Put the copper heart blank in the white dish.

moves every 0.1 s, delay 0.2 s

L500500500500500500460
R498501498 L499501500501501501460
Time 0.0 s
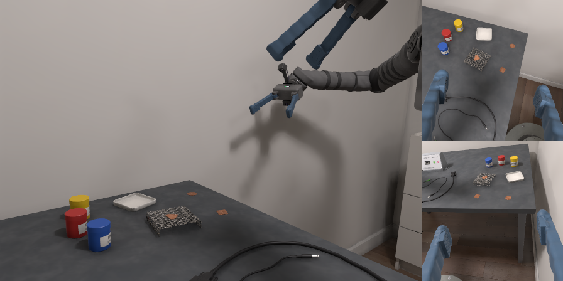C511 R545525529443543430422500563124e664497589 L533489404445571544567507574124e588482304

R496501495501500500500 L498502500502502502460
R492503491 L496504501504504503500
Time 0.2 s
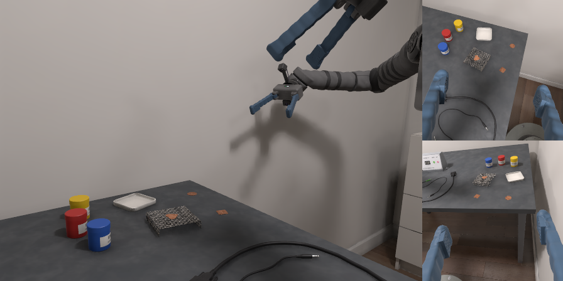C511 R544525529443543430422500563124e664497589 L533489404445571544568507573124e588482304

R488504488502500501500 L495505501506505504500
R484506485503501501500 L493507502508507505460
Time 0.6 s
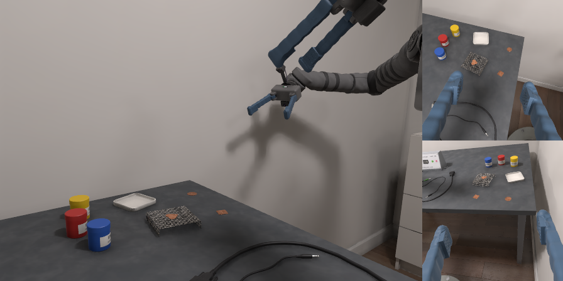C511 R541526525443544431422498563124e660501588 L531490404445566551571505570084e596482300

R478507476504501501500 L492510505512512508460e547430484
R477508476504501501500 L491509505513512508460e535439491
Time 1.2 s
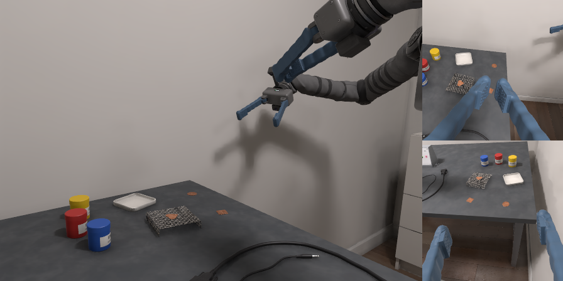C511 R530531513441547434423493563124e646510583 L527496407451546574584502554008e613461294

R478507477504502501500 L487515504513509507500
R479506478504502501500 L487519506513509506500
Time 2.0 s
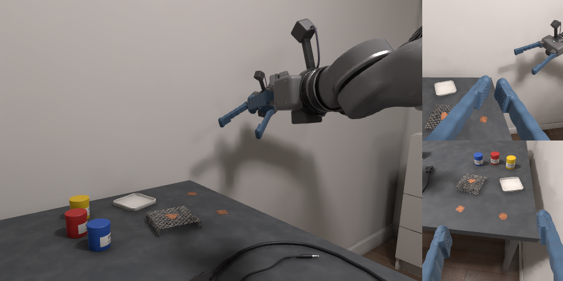C511 R514536496439552440425485564124e626520572 L516513412459517590591499541008e602484298

R470511469505502502500e470532455 L473550517498481489500
R470511469505502502500e471533450 L475545516496479489500
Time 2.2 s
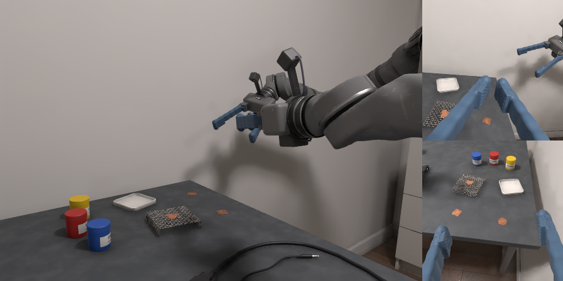C511 R509538490438553442425482564124e621523567 L511523415453518586587494549008e598492301

R471512469505502501500e473527451 L478540513494479489500
R471512469505502501500e473518456 L480537512493479489500
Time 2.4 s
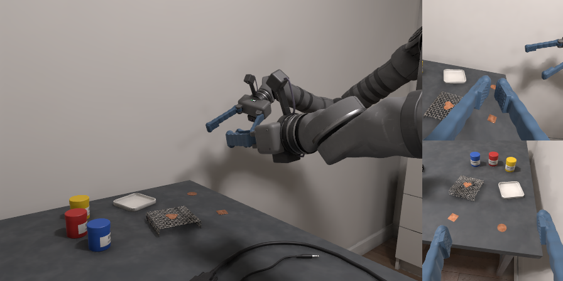C511 R504539485437554444426479564124e616529559 L506531418445522580580489559008e594495304

R470512470505502502500e473511461 L482536509492479490500
R470513469505502502500 L483534509492479490500e472514525
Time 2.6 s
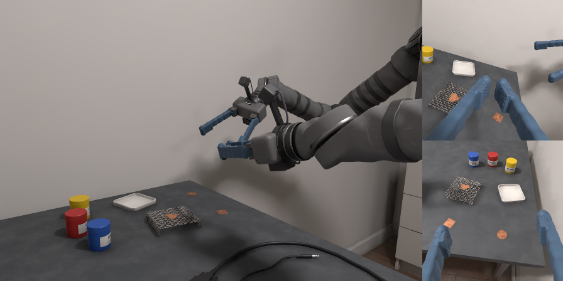C511 R499542479436555446426477564124e611532551 L502537421437528572572486568008e589495307

R470513470505501502500e476508459 L485533508491479490500
R470513470505501502500e479512450 L485531508491479490500
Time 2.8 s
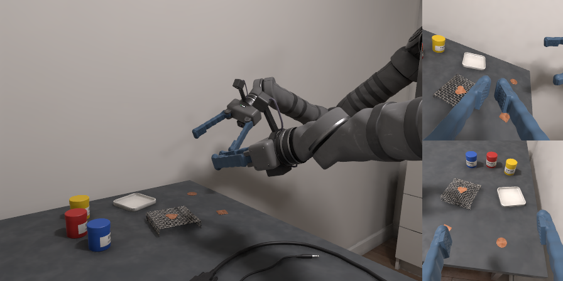C511 R493544473435556449427474564124e607534545 L498544422429536561560486579008e584497311

R471515470505502502500e482515442 L486530507491479490500
R472516471505502501500e485514438 L486528506491479491500
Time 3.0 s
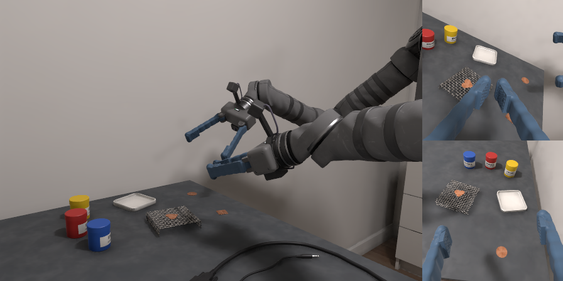C511 R489546469434556450428472563124e603535537 L497548423426542553552486584008e579500316

R473517473505502501500e488511438 L487526505491480492500
R475516476505502501500e489507444 L488524504492482493500
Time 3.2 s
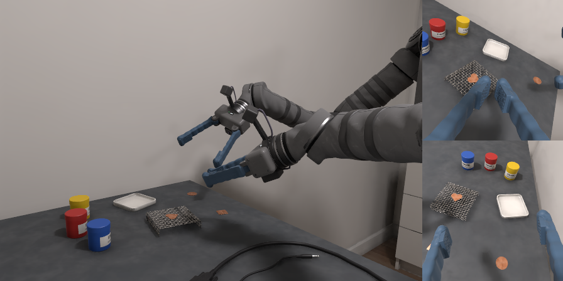C511 R484549464434557452428470563124e600538527 L494553424423548541541488590008e575504321

R478517479504502501500e490501457 L488521503492484494500
R480516482504501502500 L490519502493485494500
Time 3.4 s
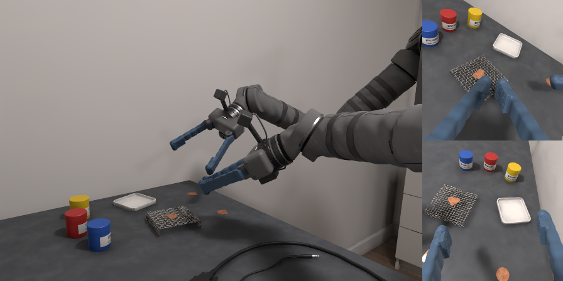C511 R480551459433558454429468562124e598539517 L492558425421554531530490595008e571507328

R482515485504501502500 L491516502494487495500
R485514488 L492514501495488496500
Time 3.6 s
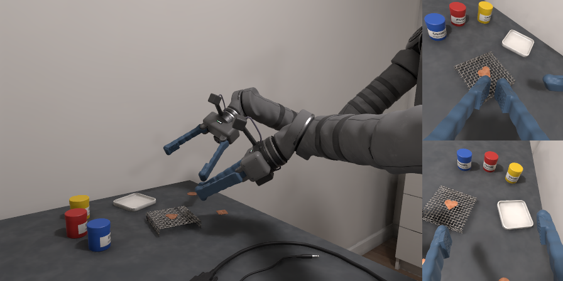C511 R476554456432559455429466562124e596538511 L490561426421557522522493597008e568510333

R488512490502501501500 L493512500495490496500
R490511493502501501500 L494510500496492497500
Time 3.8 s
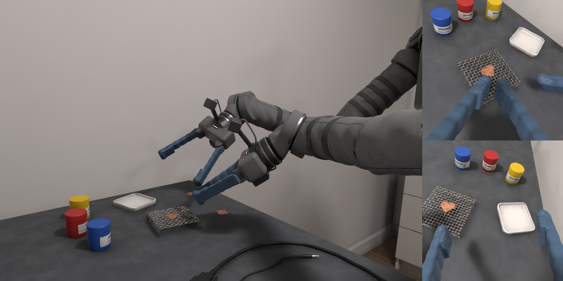C511 R473556454432559457430464562124e595537508 L489563426421560514515496599008e566513338

R492510495 L495508500497493498500
R495507496 L497506500498495498500
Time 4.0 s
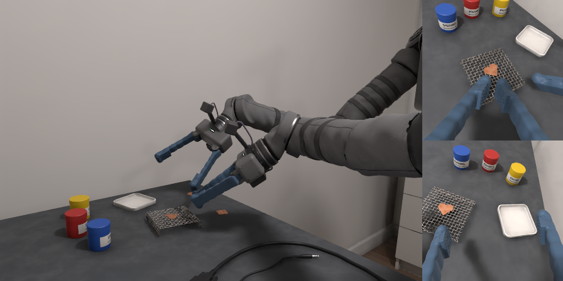C511 R471559452431559458430463562124e594536507 L487566426422562508509498600008e564514341

R497504498
hold
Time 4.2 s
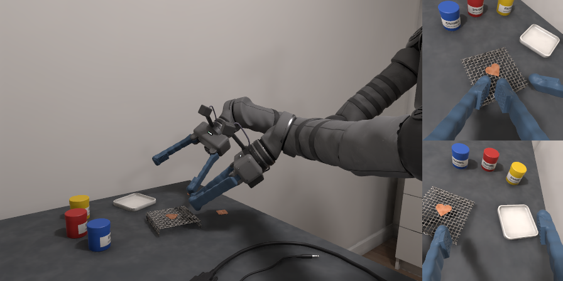C511 R471560451431559458431462561124e593536506 L487566426422563505506499600008e564515344

hold
hold
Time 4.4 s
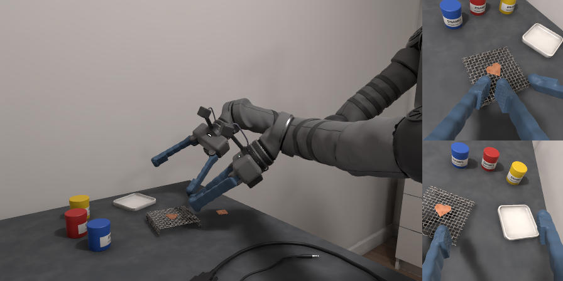C511 R470560451431559458431462561124e593536505 L487567426423563504505500600008e564515344

R493504497 L488500501
R486507494 L476501502
R484512493 L467503503
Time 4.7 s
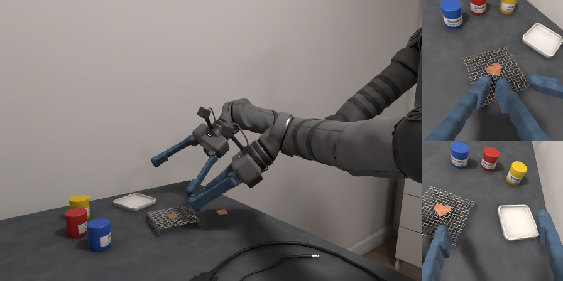C511 R470560451431559458431462561124e593535505 L487567426423563504505500600008e563515345

R487515494 L465505503
R493516497 L470509503500501501500
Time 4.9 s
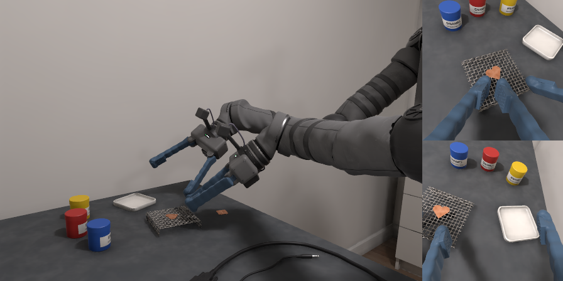C511 R467562450431559458431462561124e590533503 L482567426423564504505500600008e562514347

R496514499 L477512502
L487512501
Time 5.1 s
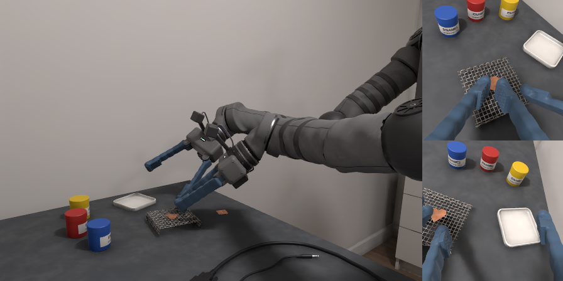C511 R465564449431559458431462561124e589532502 L476568427423564504505500600008e560514349

L495509501
hold
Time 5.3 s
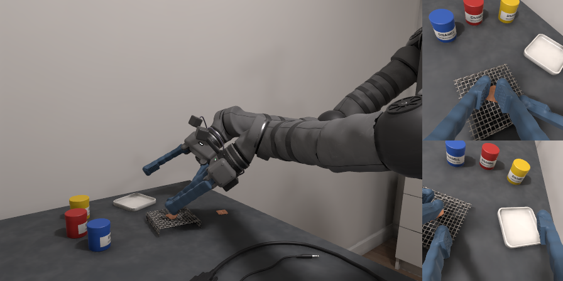C511 R465566449431559458431462562124e589532502 L472570427423563504506500600008e560514351

L502503499500501500500
L507502498500503499500
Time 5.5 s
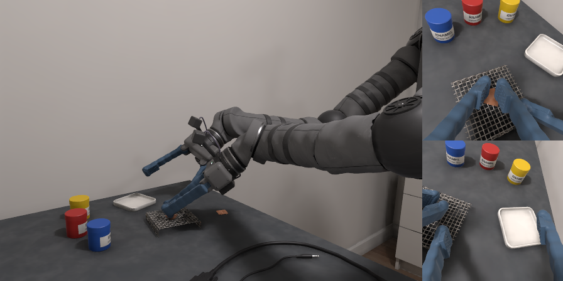C511 R465566449431559458431463562124e589532502 L472571427422563504506500600007e560515351

L511502497500506499500
L514502496500507499500
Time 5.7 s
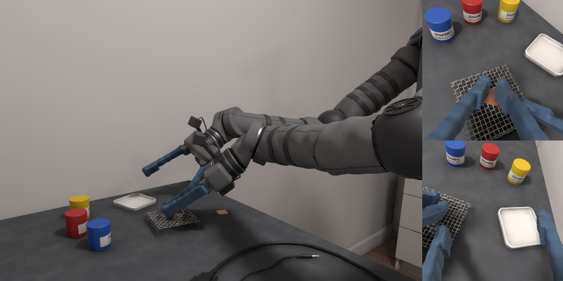C511 R465566449431559458431463562124e589532502 L472571427422563505506500600007e560514350

L515502496500508499500
L516502496500508499500
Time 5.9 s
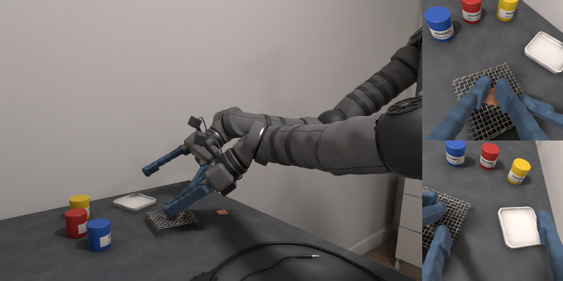C511 R465566449431559458430463562124e589532502 L474571426423563508510500600008e561514347

L515502496500508499500
L515502496500507499500
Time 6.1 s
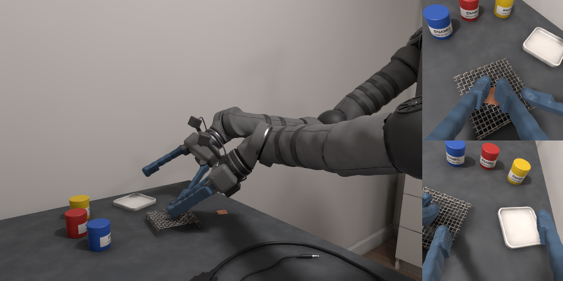C511 R465566449431559458430463562124e589532502 L477572426424563512515500599007e562513344

L515502496500507499500
L515502496500508499500
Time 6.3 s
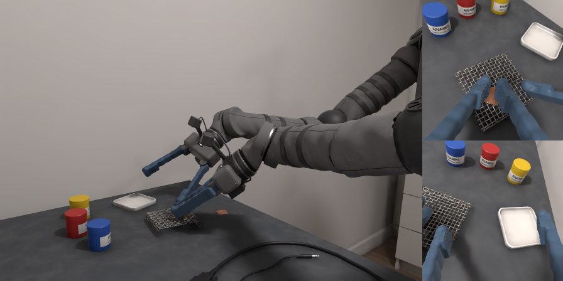C511 R465566449431559458430463562124e589532502 L479571425424563515519500598008e563512341

L515502496499508499500
L515502497499508499500
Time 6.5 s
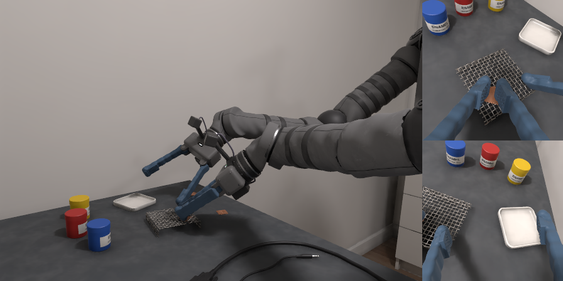C511 R465566449431559458430463562124e589532502 L482572425425564518524500597007e565511338

L515502497500507499500
L512502497500506499500
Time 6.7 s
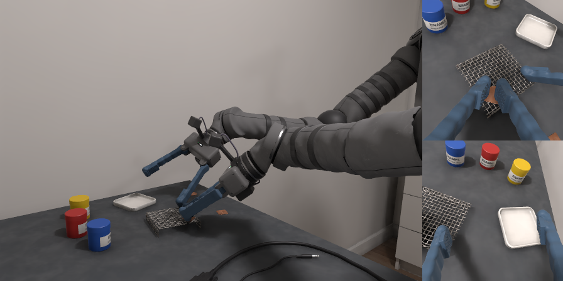C511 R465566449431559458430463562124e589532502 L484572424426564521527500596008e566510336

hold
L504502499
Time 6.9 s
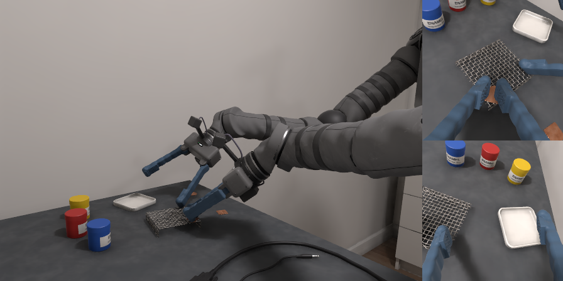C511 R465566449431559458430463562124e589532502 L486572424427564524531500595007e567509334

L502502500500501500500
hold
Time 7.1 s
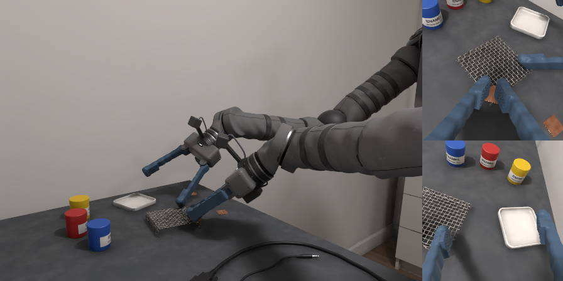C511 R465566449431559458430463562124e589532502 L487572423428564525533500594008e567509333

hold
hold
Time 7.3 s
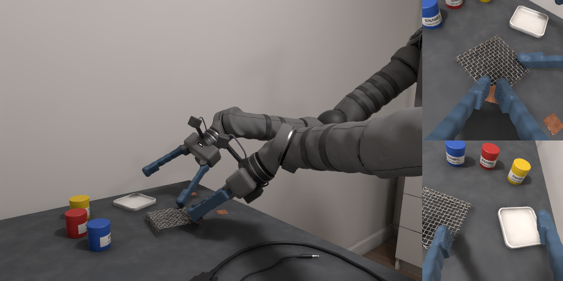C511 R465566449431559458430463562124e589532502 L487572423428564526533500594008e567509333

L500497499
L500494499500500499534
L499493500
